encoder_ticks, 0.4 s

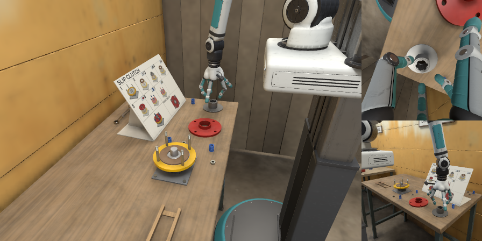R joints 40 48 118 0 14 -17, 387 -271 84, 0 0 -100, 92 -39 0, 64, tips 0 -40 147, 111 -36 131, 23 32 147, -23 32 147, -113 -36 129. Torso joints 893. Base. Camera 191 834 591, 28 -81 -51, -95 -30 -4
2499,2592,3390,2049,2212,1856,64,0,-40,147,111,-36,131,23,32,147,-23,32,147,-113,-36,129,893,0,0,2048

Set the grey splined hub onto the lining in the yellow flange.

2500,2663,3353,2048,2178,1851,64,0,-40,147,114,-37,128,24,33,147,-23,33,147,-113,-37,129,893,0,0,2048
